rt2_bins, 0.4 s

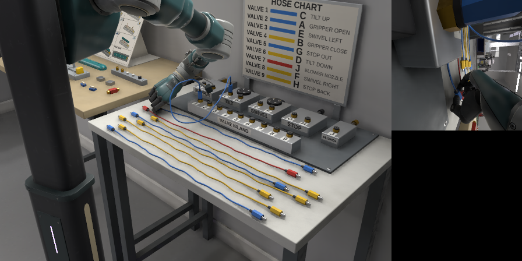R 464 75 0, -2 66 -75, -100 -4 -1, 0, tips 17 36 105, 18 59 106, 6 43 68, -10 40 61, -21 39 55. Base. Camera -656 -643 600, 79 39 -46, 43 -90 -2

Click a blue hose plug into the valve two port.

0 128 127 151 128 128 124 255 128 127 129 128 128 128 128 128 126 128 129 126 127 128 126 128 128 128
